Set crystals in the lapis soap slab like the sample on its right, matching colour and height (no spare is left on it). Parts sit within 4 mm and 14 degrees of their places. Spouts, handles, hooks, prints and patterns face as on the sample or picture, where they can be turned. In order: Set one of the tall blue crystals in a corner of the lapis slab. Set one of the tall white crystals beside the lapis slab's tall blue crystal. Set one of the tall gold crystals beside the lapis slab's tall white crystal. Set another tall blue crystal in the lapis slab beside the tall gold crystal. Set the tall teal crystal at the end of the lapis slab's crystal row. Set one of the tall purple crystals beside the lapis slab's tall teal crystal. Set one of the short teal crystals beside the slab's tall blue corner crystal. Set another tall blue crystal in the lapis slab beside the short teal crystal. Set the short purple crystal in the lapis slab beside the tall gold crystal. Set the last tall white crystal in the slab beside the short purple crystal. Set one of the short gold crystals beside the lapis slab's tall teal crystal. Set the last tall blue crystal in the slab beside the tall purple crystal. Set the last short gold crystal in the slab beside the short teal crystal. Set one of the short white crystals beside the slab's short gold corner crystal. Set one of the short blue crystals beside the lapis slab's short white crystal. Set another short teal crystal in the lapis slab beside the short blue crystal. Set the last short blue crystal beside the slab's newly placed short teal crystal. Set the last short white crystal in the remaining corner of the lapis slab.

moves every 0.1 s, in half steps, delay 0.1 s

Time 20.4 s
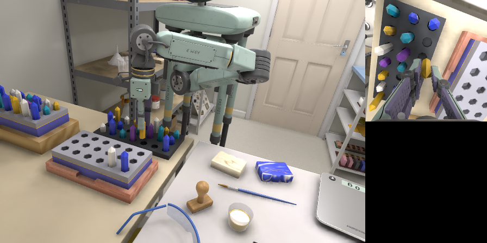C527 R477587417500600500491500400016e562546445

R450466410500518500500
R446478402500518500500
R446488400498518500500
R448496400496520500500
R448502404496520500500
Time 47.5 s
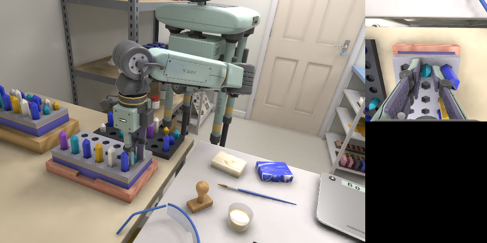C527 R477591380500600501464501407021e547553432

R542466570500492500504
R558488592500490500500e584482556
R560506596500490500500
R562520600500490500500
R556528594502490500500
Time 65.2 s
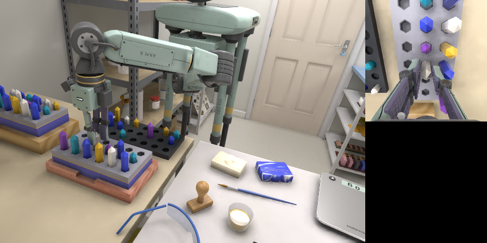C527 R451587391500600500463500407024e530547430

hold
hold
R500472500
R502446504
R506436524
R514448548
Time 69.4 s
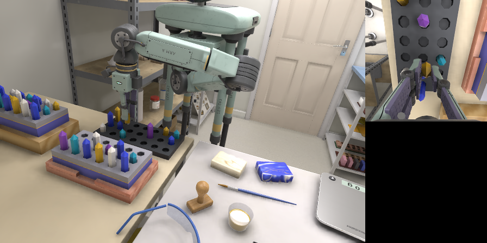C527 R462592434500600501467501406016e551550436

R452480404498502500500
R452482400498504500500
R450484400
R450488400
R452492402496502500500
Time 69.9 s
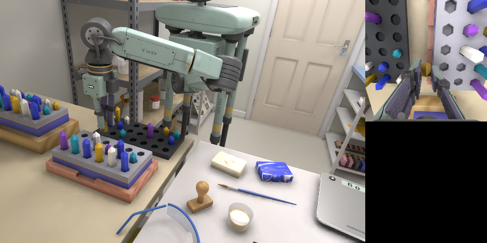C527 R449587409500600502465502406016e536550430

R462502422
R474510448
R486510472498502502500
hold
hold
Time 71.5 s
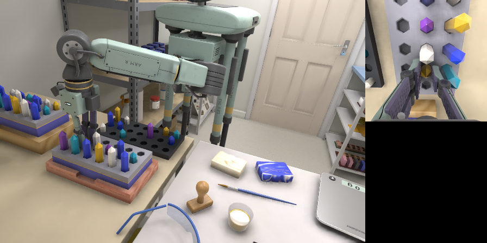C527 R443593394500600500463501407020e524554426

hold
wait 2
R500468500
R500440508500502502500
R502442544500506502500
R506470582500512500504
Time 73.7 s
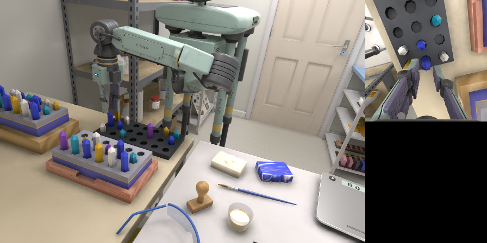C527 R446593445500600500439500421025e533549429

R502532500500500500488
R500514500
hold
R500502500
hold
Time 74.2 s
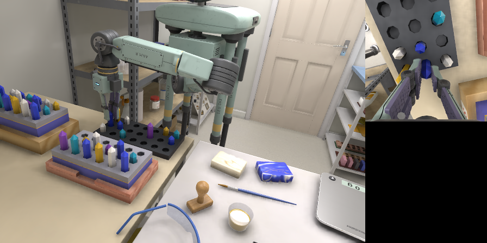C527 R446599445500600500439500420017e533552428

R500502500500500500495
hold
R500496500
R500470500
R498442494500498500500
R490432464500494500500
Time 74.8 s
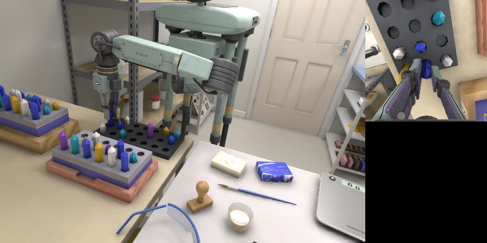C527 R446597445500600500439500421016e533551428

R480442428500488500500
R474458402500484500500
R472470396500484500500
R472476394498484500500
R470482392498486500500
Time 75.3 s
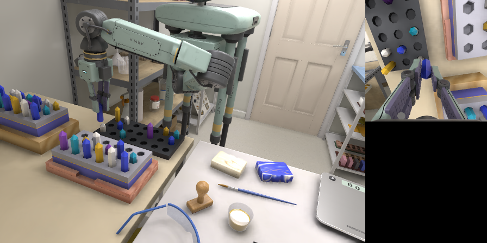C527 R441583427500600501448501415016e528547429

R472488390498486500500
R472494392498484500500
R478504416496484500500
R484512442496486500500
R492512470
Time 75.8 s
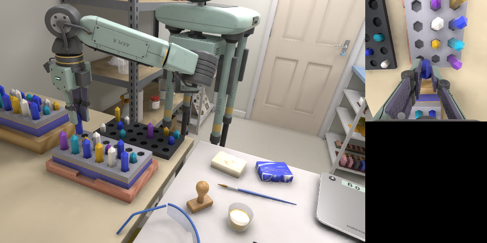C527 R435581402501600501460502409016e516547427

R496506490498496502500
hold
hold
R500500500
hold
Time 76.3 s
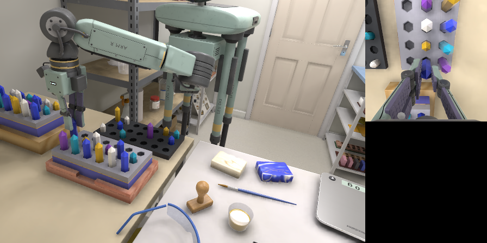C527 R434582398500600500463500407016e515548427

R500504500
R500512500
R500520500
R500524500500502500500
R500522500
R500514500
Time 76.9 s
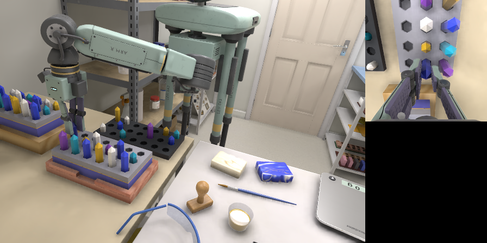C527 R434586398500600500463500407016e516550426

R500506500500500500510
R500504500500500500508
hold
hold
hold
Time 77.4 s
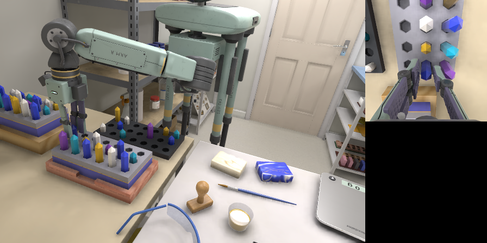C527 R434588398500600500462500407025e516551426

hold
R500470500
R504442502
R526432516500504500500
R552446532500510500500
R576470546500512500500
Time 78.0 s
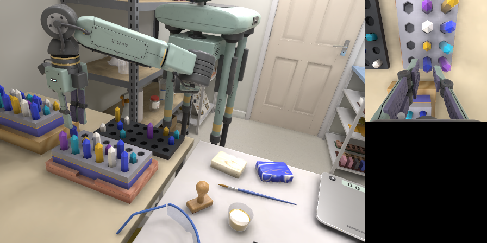C527 R435579399500600500462500408025e516547428

R586492554500514500500
R592510556502514498500
R590518556502512498500
R590522556502512498500
R588526556502512500500
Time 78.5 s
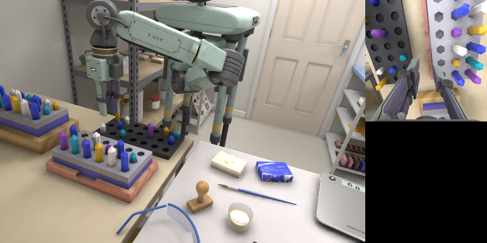C527 R457577412500600499451499413025e539546432

R590530556502514500500
R590534556502514498500e594518546
R586536552502512498500e590504558
R586540554502512498500e590512562
R584544552502514500500e588512572
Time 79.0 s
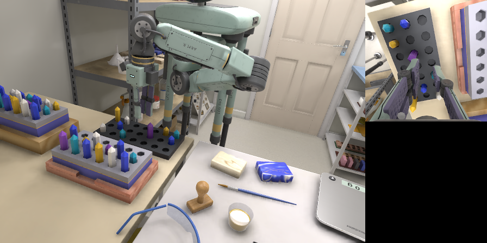C527 R479584426500600499442499419025e563551443

R578550550502514500500e582522570
R558546536502510500500e558524552
R534538522502508498500e534512534
R516524510e516500520
R504508504502502500500e506498508
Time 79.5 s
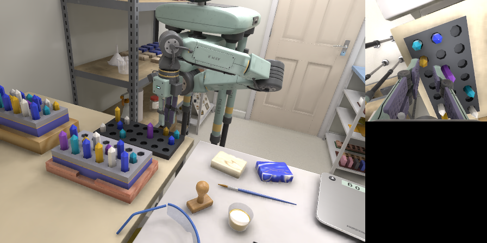C527 R495595437500600500434500425025e581556457

hold
hold
R500522500
R500544500
R500542500
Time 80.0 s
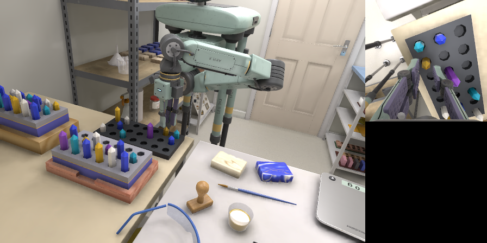C527 R496598437500600500433500425025e582557458

R500528500500500500488
R500512500
R500506500
hold
hold
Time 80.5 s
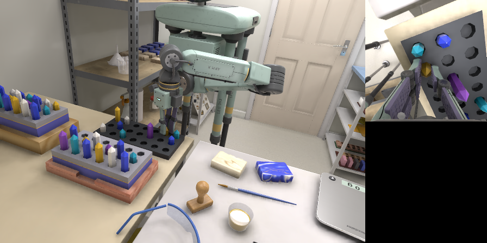C527 R496604437500600501433500426017e582560458

R500470500500500500495
R498442492
R488432462500492500500
R476444426500484500500
R470462402500480498500
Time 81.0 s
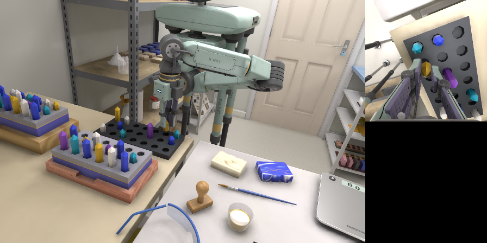C527 R495595434500600500435500424016e580556457

R466474396498482498500
R466480394498482500500
R464482390498480500500
R466488390496480500500
R466492392496480500500
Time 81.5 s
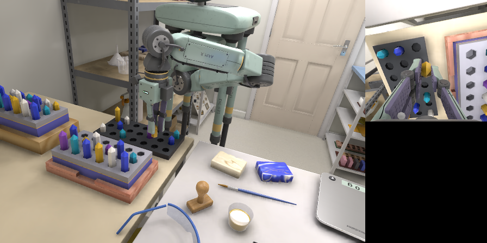C527 R487588408500600502448502414016e566550445

R472498414496480500500
R480504438498480500500
R490504468
hold
hold
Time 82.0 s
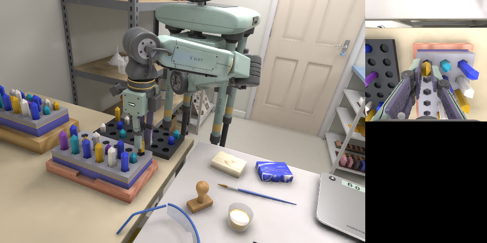C527 R481587389501600501463501407016e553549437

hold
hold
R500508500500498500500
R500516500
R500524500
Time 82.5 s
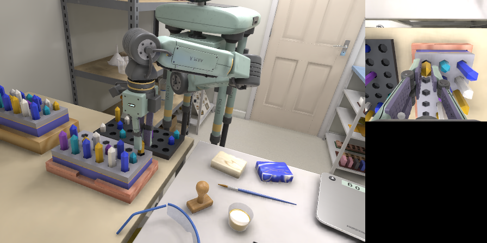C527 R481588389500600500463500407016e554549437

R500526500e506504502
R500520500
R500510500500500500510
R500504500500500500508
hold
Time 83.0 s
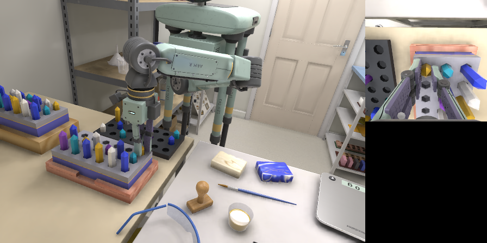C527 R481593389501600500463500407018e555550438

hold
hold
hold
R500472502
R498446508
R488438536498496500500
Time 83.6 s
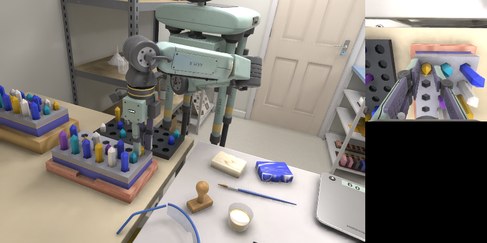C527 R481590389500600501463501407025e554549438

R476454568500494500500
R470476590500494500500
R466496598500496500500
R466510602500494500500e508500504
R466516600502494500500e502516492
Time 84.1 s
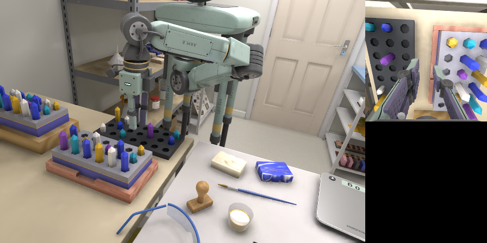C527 R474582408500600499467499406025e555542442

R466520600502494500500e498512492
R464524600502494500500e494504494
R466528600502494500500e486516482
R466532596502494502500e480518478
R466536594502494502500e476510480
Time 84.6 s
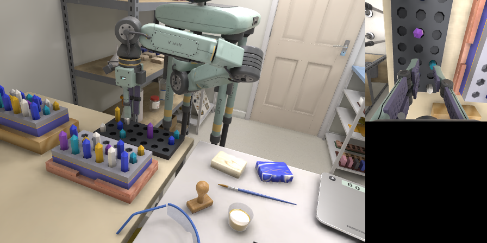C527 R466588434501600499472499404025e554544440

R468538590e466520472
R474536572502496500500e468524472
R484532546502496500500e478516482
R492518522
hold
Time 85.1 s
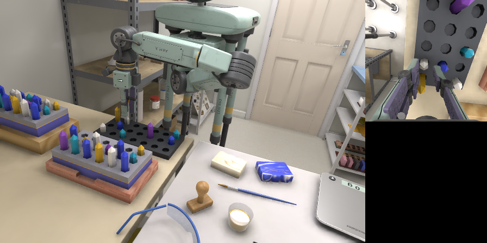C527 R459596451501600499476500403025e547548435

R500500500
hold
R500504500
R500522500
R500540500
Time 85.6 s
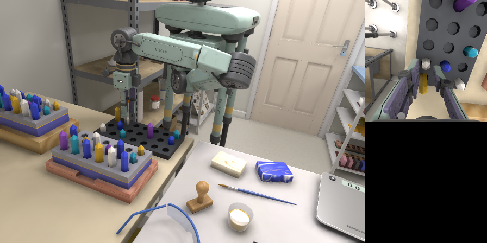C527 R459597452500600500476500403025e547548434

R500540500
R500526500500502500488
R500512500
R500506500
hold
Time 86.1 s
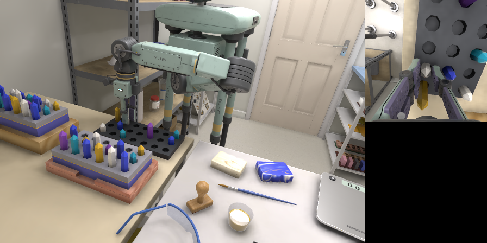C527 R459604452500600500476500403018e547551433

hold
hold
R500502500500500502495
hold
hold
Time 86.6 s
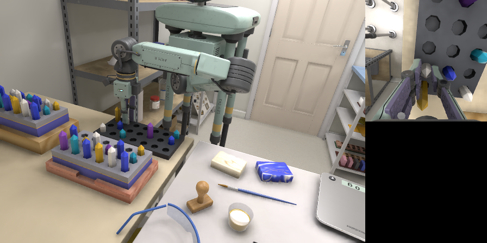C527 R459604452500600500476500403016e547551433

R500472500
R500442494
R508434462500502498500
R516446426500504498500
R522464400500506500500
